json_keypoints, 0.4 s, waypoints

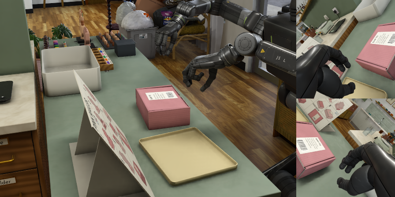R 530 -204 191, 25 18 -95, 78 54 31, 17, tips 15 31 124, 24 62 125, 6 62 125, -10 40 66, -22 39 59. L 526 199 191, 26 -17 -95, -78 54 -31, 32, tips 15 -23 124, 24 -70 125, 6 -70 126, -10 -40 66, -21 -39 60. Base. Camera 907 1295 636, -18 -90 -39, -98 21 -3
{"right": {"points": [499.5, -225.8, 304.8, 515.6, -214.5, 185.0, 544.1, -194.5, 196.4], "thumb": [15.3, 30.7, 124.2], "index": [24.0, 62.4, 124.9], "middle": [6.0, 62.2, 124.9], "ring": [-9.8, 40.3, 66.0], "little": [-21.6, 39.3, 59.3]}, "left": {"points": [495.6, 219.4, 304.8, 506.0, 212.6, 182.7, 546.7, 184.6, 198.8], "thumb": [14.9, -23.4, 124.3], "index": [23.6, -70.2, 125.0], "middle": [6.0, -70.4, 125.6], "ring": [-9.6, -40.5, 66.2], "little": [-21.3, -39.0, 60.0]}, "base": [0.0, 0.0, 0.000]}

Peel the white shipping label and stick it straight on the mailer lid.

{"done": true}
